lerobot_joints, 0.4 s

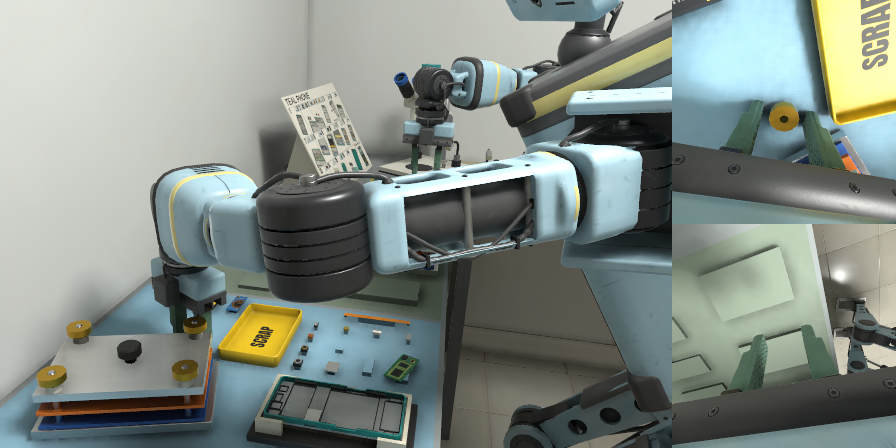R joints 129 71 -95 118 -87 91 128, 443 -356 884, 0 0 -100, -99 -14 0, 38. L joints 114 49 -94 82 -94 80 -72, 582 339 774, 0 0 -100, -96 28 0, 44. Torso joints 340. Base. Camera 113 894 1221, 38 -86 -35, -91 -42 3
{"right_j1.pos": 129.3, "right_j2.pos": 71.1, "right_j3.pos": -95.2, "right_j4.pos": 117.7, "right_j5.pos": -86.9, "right_j6.pos": 90.8, "right_j7.pos": 128.3, "right_grip.pos": 35, "left_j1.pos": 114.2, "left_j2.pos": 48.7, "left_j3.pos": -94.0, "left_j4.pos": 82.0, "left_j5.pos": -93.5, "left_j6.pos": 79.9, "left_j7.pos": -72.4, "left_grip.pos": 40, "t1.pos": 340.1, "forward.pos": 0.0, "left.pos": 0.0, "turn_left.pos": 0.0}

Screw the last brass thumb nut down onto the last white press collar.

{"right_j1.pos": 129.3, "right_j2.pos": 71.1, "right_j3.pos": -95.2, "right_j4.pos": 117.7, "right_j5.pos": -86.9, "right_j6.pos": 90.8, "right_j7.pos": 128.3, "right_grip.pos": 35, "left_j1.pos": 114.2, "left_j2.pos": 48.7, "left_j3.pos": -94.0, "left_j4.pos": 82.0, "left_j5.pos": -93.5, "left_j6.pos": 79.9, "left_j7.pos": -72.4, "left_grip.pos": 19, "t1.pos": 340.1, "forward.pos": 0.0, "left.pos": -0.1, "turn_left.pos": 0.0}
